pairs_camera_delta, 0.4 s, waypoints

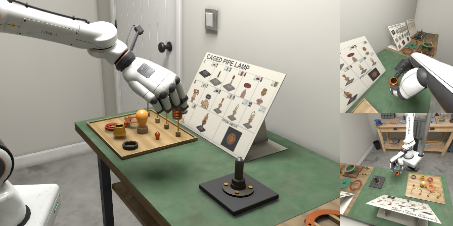R 20 -18 1115, 38 64 66, 72 24 -65, 13, tips 21 42 176, 22 88 178, 9 64 89, -14 61 80, -31 60 72. Camera 554, -1 -94 -35

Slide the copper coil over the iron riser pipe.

position x=+90 y=+23 z=-112 rotation rx=+0.9 ry=+9.5 rz=+1.4 grip=-13 thumb thumb_x=+2 thumb_y=+15 thumb_z=-4 index index_x=+2 index_y=-14 index_z=-4 middle middle_x=+0 middle_y=+0 middle_z=+0 ring ring_x=+0 ring_y=+0 ring_z=+0 little little_x=+1 little_y=+0 little_z=+0
